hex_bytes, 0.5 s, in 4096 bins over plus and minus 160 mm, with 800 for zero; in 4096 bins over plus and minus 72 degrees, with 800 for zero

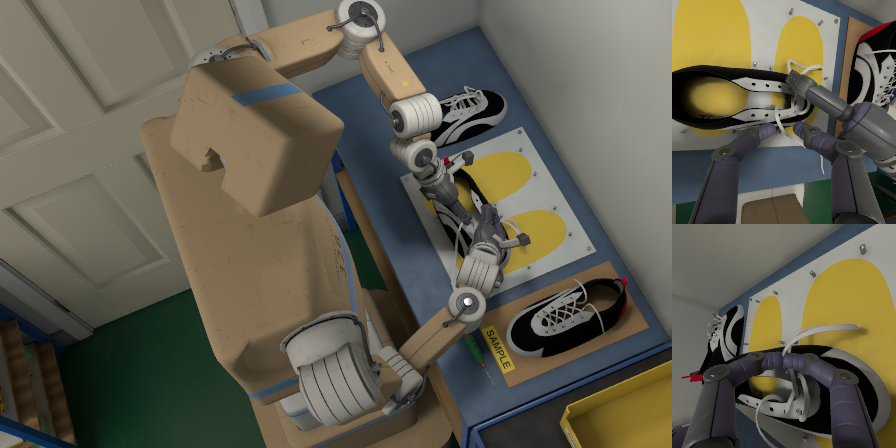R 144 1596 719, 25 61 75, 30 69 -66, 0, tips 0 -7 130, 0 5 131. L 66 1546 714, 37 92 -16, 47 -33 -82, 20, tips 0 19 146, 0 -18 146. Base. Camera 1660, -11 90 41, 99 12 0

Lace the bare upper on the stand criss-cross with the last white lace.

8318327DA7958018A6FFB8008008008008008008037FC800800800800D73800800800800800800800800800
